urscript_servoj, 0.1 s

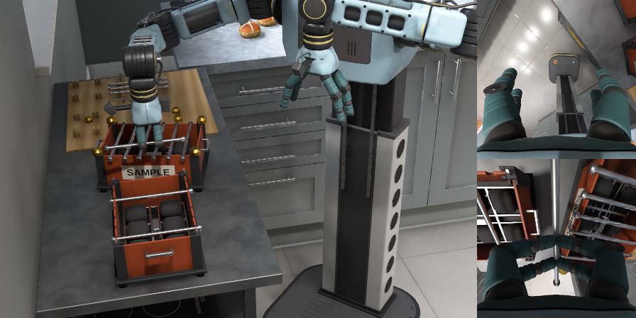R joints 69 45 -62 89 -105 104 -6, 516 -257 148, -4 -3 -100, -71 -70 5, 0, tips 19 -7 107, 19 7 107, -19 7 107, -19 -7 107. L joints 111 40 -88 111 -69 98 -16, 397 109 296, 0 0 -100, 0 -100 0, 112, tips 19 66 131, 19 -66 131, -19 -66 131, -19 66 131. Torso joints 792. Base. Camera 1554 735 960, -70 -50 -51, -56 82 -4
servoj([1.2008, 0.7928, -1.0887, 1.5517, -1.8361, 1.8230, -0.1045]) # right
rq_move(255) # right
set_thumb([0.019, -0.007, 0.107]) # right
set_index([0.019, 0.007, 0.107]) # right
set_middle([-0.019, 0.007, 0.107]) # right
set_ring([-0.019, -0.007, 0.107]) # right
servoj([1.9411, 0.6917, -1.5381, 1.9448, -1.2060, 1.7133, -0.2859]) # left
rq_move(0) # left
set_thumb([0.019, 0.066, 0.131]) # left
set_index([0.019, -0.066, 0.131]) # left
set_middle([-0.019, -0.066, 0.131]) # left
set_ring([-0.019, 0.066, 0.131]) # left
set_torso([0.792])
set_base([0.000, 0.000, 0.0000])

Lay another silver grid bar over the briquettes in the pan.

servoj([1.2527, 0.5515, -1.1502, 1.2584, -1.9183, 1.7734, -0.1522]) # right
set_thumb([0.019, 0.000, 0.100]) # right
set_index([0.019, -0.005, 0.096]) # right
set_middle([-0.019, -0.006, 0.097]) # right
set_ring([-0.019, 0.007, 0.094]) # right
servoj([1.9410, 0.6929, -1.5375, 1.9460, -1.2048, 1.7129, -0.2857]) # left
set_base([0.000, 0.000, -0.0002])
